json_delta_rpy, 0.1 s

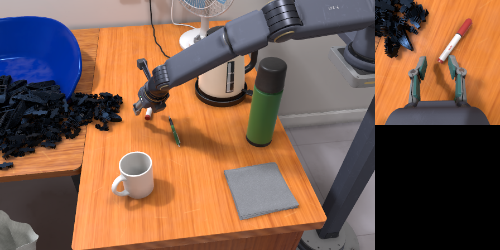R 708 -100 58, 25 -52 -82, -91 -41 -2, 46. Camera 678 706 727, -9 -73 -68, -99 12 0

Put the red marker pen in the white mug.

{"arm": {"position": {"x": -2.3, "y": -4.7, "z": 0.1}, "rotation": {"roll": -0.1, "pitch": 0.1, "yaw": -1.1}}}
